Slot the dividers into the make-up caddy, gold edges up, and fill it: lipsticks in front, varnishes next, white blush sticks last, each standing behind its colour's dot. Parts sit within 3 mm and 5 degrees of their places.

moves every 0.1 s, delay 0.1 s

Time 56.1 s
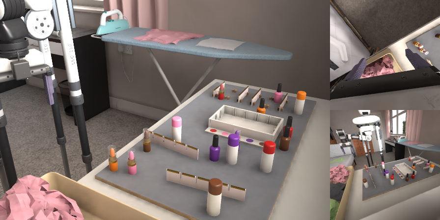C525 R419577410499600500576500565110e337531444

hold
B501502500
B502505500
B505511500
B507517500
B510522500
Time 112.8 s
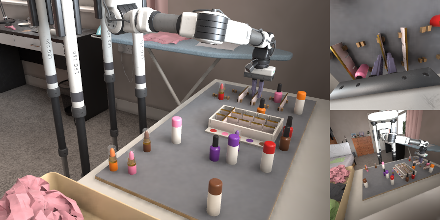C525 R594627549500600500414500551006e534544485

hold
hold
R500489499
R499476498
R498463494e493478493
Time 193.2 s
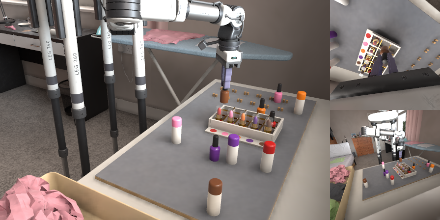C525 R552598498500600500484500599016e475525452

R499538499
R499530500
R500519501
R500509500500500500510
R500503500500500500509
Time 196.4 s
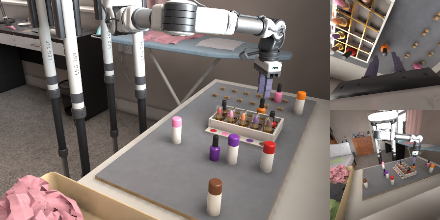C525 R588609507500600500484500599037e510535463

R500519500e503508501
R500510500
R500503500
hold
R500500500500500500475
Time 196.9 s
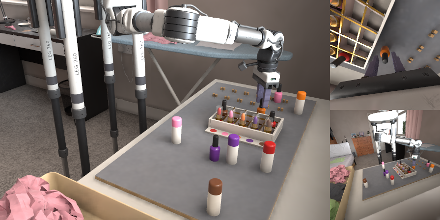C525 R588617507500600500484500599037e511539464

hold
R500500500
hold
hold
hold
hold
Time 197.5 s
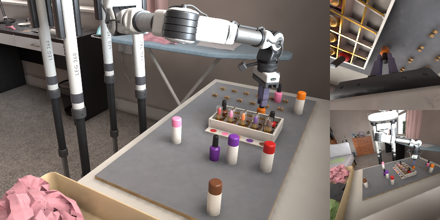C525 R588618507500600500484500599016e511539464

hold
R500490500500500500495
R499478499500500500504
R497464497e492480498
R494455494e488475497
R489453488e483475495
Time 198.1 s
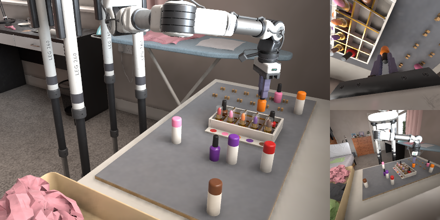C525 R587606507500600500484500599016e510535463

R484458482e477479492
R476472473e469485488
R470485467e462492485
R470497467e462499485
R474503471e469501489
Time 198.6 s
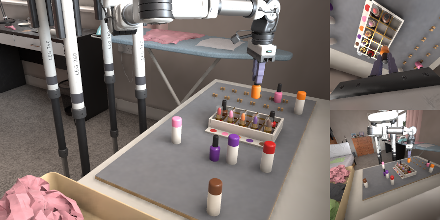C525 R575591493500600500484500599016e495525458

R485509483e481503493
R495510494e496504498
R500507499e502503500
hold
R500500500
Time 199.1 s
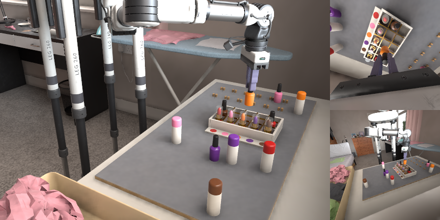C525 R570594487500600500484500599016e486526454

hold
hold
R499508501
R498518501501500500500
R499531501
R499539500e502518497
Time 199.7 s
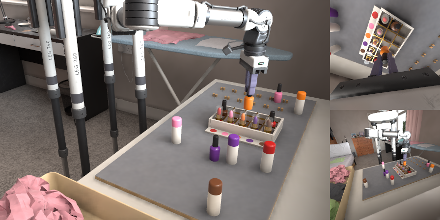C525 R569599487500600501484500599016e486529454

R500538500e503516498
R500530500e503512499
R500518500e501509499
R500509500500500499510e499505499
R500503500500500500509
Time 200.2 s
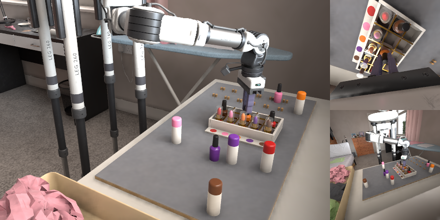C525 R569615488500600501484499599016e488537453

R500500500500500500500
hold
hold
hold
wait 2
R500488500
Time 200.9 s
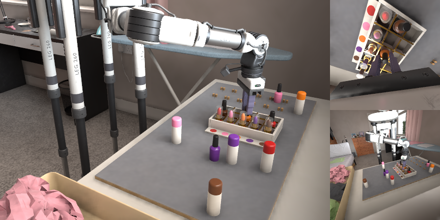C525 R569615487501600501484499599025e488537453

R499474500
R497463496
R493461490500500500512e486479500
R483472476e476482498
R473486463e462492494
